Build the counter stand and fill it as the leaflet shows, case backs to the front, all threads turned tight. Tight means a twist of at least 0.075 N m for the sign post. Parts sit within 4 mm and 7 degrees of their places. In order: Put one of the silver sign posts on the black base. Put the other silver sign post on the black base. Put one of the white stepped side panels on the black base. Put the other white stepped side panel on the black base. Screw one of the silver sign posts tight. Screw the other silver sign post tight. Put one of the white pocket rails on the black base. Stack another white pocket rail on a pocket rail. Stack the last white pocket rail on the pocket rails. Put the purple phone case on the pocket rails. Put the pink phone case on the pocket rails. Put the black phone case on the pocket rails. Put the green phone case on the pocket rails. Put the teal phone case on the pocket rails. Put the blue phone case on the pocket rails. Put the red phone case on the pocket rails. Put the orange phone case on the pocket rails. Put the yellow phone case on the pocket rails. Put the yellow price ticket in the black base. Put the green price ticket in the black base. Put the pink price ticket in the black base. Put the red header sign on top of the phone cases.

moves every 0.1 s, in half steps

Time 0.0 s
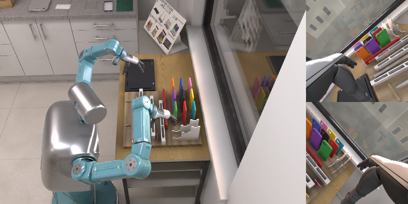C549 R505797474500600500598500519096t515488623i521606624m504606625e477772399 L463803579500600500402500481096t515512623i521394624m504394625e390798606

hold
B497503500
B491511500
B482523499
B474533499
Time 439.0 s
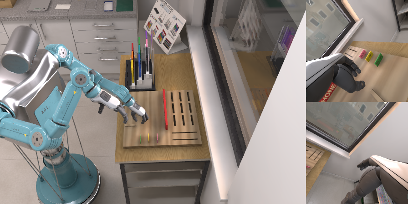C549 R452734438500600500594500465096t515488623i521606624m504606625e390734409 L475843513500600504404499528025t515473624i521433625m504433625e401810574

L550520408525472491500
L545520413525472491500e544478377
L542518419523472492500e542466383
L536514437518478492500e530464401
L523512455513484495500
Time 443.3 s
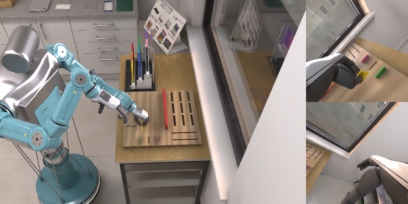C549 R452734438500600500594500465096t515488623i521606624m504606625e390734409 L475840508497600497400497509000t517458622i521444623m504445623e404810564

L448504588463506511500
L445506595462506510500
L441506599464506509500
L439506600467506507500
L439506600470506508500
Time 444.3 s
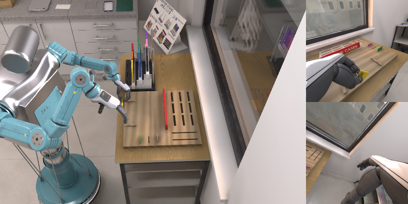C549 R452734438500600500594500465096t515488623i521606624m504606625e390734409 L444842557486585449402496520000t517458622i521444623m504445623e358798610

L444506600490500499500
L454506603494498497500
L469506609497498495500
L484506612502498492500
L500506612506496490500
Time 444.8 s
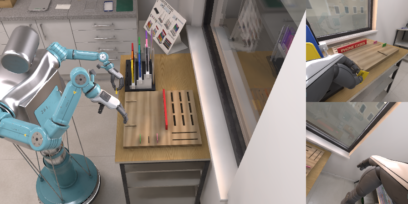C549 R452734438500600500594500465096t515488623i521606624m504606625e390734409 L434843582490583444402500518000t517458622i521444623m504445623e345792612

L509506611512494489500
L514504611516492487500
L513504610520490487500
L513504610523490485500
L514504607527488483500
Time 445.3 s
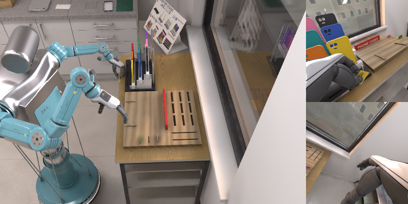C549 R452734438500600500594500465096t515488623i521606624m504606625e390734409 L437844614505590457401511512000t517458622i521444623m504445623e347792612

L514504607529486482500
L511504602530486481500
L510504595532486480500
L509504586532486480500
L509504582532486480500
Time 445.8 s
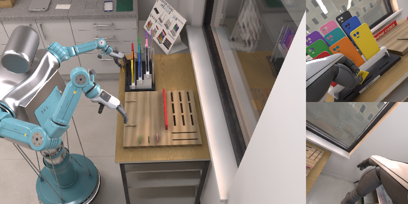C549 R452734438500600500594500465096t515488623i521606624m504606625e390734409 L440846641525595484404526504000t517458622i521444623m504445623e349795611

L509506578533486482500
L510508575531486482500
L507516558524490486500
L504530532514494492500
L502530512
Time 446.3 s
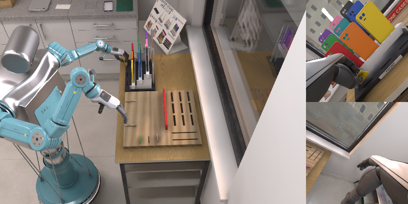C549 R452734438500600500594500465096t515488623i521606624m504606625e390734409 L442849659538592509408538503000t517458622i521444623m504445623e354800608

L501518502
hold
hold
hold
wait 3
L503500501500506509500
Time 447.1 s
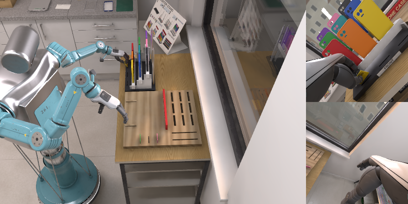C549 R452734438500600500594500465096t515488623i521606624m504606625e390734409 L443851659538592510408538503000t517458622i521444623m504445623e355800607

L507502501498512517500
L507506501499510514500
L503508501
L497506499
L497502499
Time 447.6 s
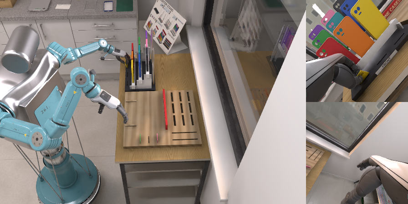C549 R452734438500600500594500465096t515488623i521606624m504606625e390734409 L443853659531595507405530508000t517458622i521444623m504445623e359797610

L501502502500498500500
L505502504498496501500
L508504507500494500500
L508504510504494500500
L506504503512496500500e490500499
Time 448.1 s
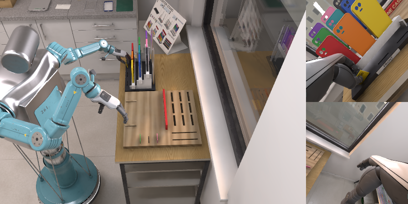C549 R452734438500600500594500465096t515488623i521606624m504606625e390734409 L444854660530595509405530505000t517458622i521444623m504445623e360798610

L504506495519496501500
L503508489523496501500
L503508489523496501500
L505510493
L508512498502500499500
